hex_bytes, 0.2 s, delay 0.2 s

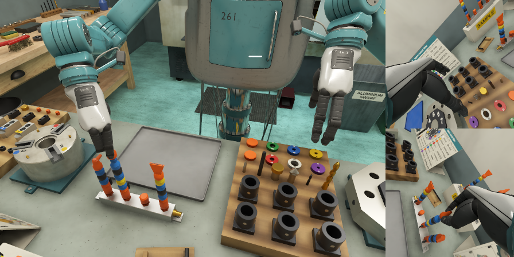R -180 327 339, 0 100 0, 36 0 -93, 5, tips 15 32 124, 16 59 126, 6 45 62. L 244 285 373, 0 100 0, 28 0 96, 96, tips 15 12 123, 21 -106 124, 4 -106 125. Base. Camera 533, -2 63 77, 100 2 0

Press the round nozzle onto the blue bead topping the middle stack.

8077EC89C800800800FFF800800800800800800800800800800800800800800800000800800800800800800800800800800800800
